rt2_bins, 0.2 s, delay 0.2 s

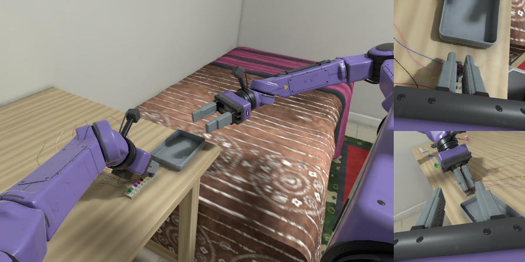R 495 -122 127, 29 94 -17, 96 -29 0, 50. L 553 16 33, 11 -67 -74, -99 -16 0, 15. Camera 150 371 486, 50 -67 -54, -78 -62 5

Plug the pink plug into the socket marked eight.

0 128 126 130 128 128 128 120 127 134 148 128 128 128 120
